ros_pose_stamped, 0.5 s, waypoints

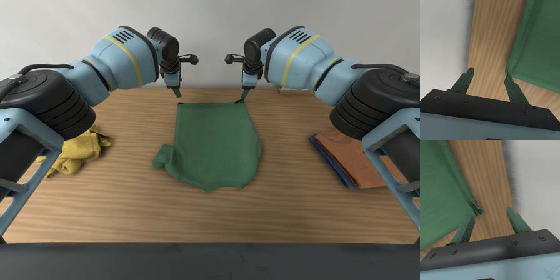R 776 -148 885, 44 -1 -90, 89 -8 44, 71. L 776 137 887, 44 0 -90, -90 -1 -44, 68. Base. Head 0 52. Camera 213 0 1227, 62 0 -79, 0 -100 0
right_pose: {position: {x: 0.7762, y: -0.1483, z: 0.8853}, orientation: {x: 0.716, y: 0.659, z: 0.164, w: 0.158}}
right_gripper: {position: 0.0712}
left_pose: {position: {x: 0.7757, y: 0.1371, z: 0.8871}, orientation: {x: -0.691, y: 0.687, z: -0.161, w: 0.157}}
left_gripper: {position: 0.0682}
base: {forward: 0.0000, left: 0.0000, turn_left: 0.000}
head: {pan: 0.001, tilt: 0.906}

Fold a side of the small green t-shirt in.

right_pose: {position: {x: 0.7074, y: -0.1529, z: 0.9106}, orientation: {x: 0.835, y: 0.530, z: 0.122, w: 0.084}}
right_gripper: {position: 0.0612}
left_pose: {position: {x: 0.7050, y: 0.1609, z: 0.9121}, orientation: {x: -0.707, y: 0.691, z: -0.110, w: 0.104}}
left_gripper: {position: 0.0512}
head: {pan: 0.004, tilt: 0.906}
